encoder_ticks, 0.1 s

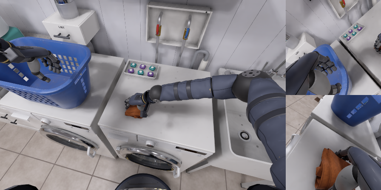R joints 73 18 -114 84 63 -24 18, 498 36 107, -1 -1 -100, 43 90 -2, 96, tips 15 -12 123, 21 104 125, 4 106 125, -13 107 121, -28 104 102. L joints 88 83 -81 120 82 -61 20, 479 331 407, 0 0 -100, -94 34 0, 32, tips 15 -23 124, 21 -70 125, 4 -70 125, -12 -71 122, -27 -73 109. Torso joints 825. Base. Head 0 54. Camera 123 0 767, 59 0 -81, 0 -100 0
2880,2254,745,3001,2764,1772,2253,96,15,-12,123,21,104,125,4,106,125,-13,107,121,-28,104,102,3052,2996,1126,3416,2977,1353,2275,32,15,-23,124,21,-70,125,4,-70,125,-12,-71,122,-27,-73,109,825,0,0,2048,2047,2661

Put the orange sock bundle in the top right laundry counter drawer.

2880,2252,744,2997,2768,1771,2250,94,15,-3,124,21,101,125,4,102,125,-13,102,121,-28,101,104,3052,2995,1126,3415,2978,1353,2274,32,15,-23,124,21,-71,125,4,-71,125,-12,-71,122,-27,-73,109,825,0,0,2048,2047,2661
